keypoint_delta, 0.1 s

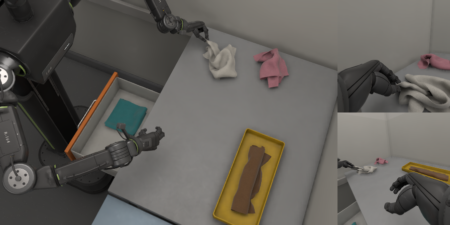R -72 1170 548, -1 71 71, 100 0 1, 30, tips 13 18 105, 20 61 105, 5 61 105, -8 34 55, -18 33 50. L 157 1248 1036, 58 76 -29, -69 26 -68, 0, tips 11 -30 105, 21 -40 105, 5 -40 105, -9 -36 47, -18 -35 43. Base. Camera 2172, -1 88 47, 100 1 0

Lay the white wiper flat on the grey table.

R500500500504500500495500500t500500500i500500500l500500500 L501494498493503496500501502t502486496i497506497m499505497r500501500l500501501 B500500500
